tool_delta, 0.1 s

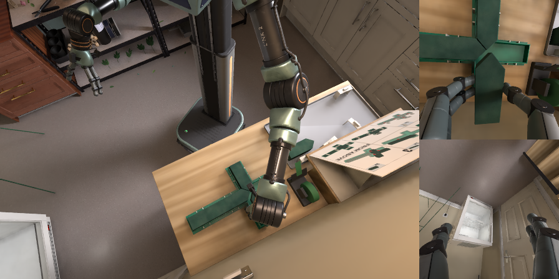R -565 697 527, -34 80 -50, 88 8 -46, 126, tips 0 -75 146, 12 74 147, -12 74 147. L 127 824 63, 10 99 13, 88 -15 46, 42, tips 0 29 145, 12 -30 146, -12 -30 147. Base. Camera 943, -7 93 36, 100 7 0

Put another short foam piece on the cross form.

R500500500m500500500 L497497517500499500485t500476491i500521494m500521494 B500500500
